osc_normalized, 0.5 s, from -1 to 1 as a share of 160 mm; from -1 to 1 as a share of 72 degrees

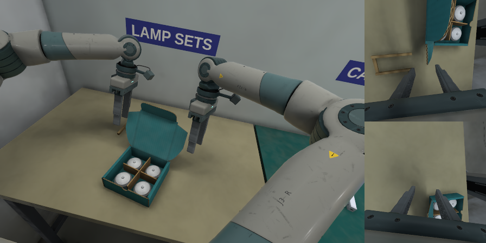R 530 -258 131, -24 0 -97, -91 34 23, 59. L 584 38 131, -23 9 -97, -97 1 24, 59. Camera 85 -230 585, 77 5 -63, 17 -98 13

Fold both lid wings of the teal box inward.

[0.139, 0.018, -0.067, 0.001, -0.009, -0.007, 0.07, 0.134, -0.072, -0.066, -0.003, -0.014, -0.007, 0.08]
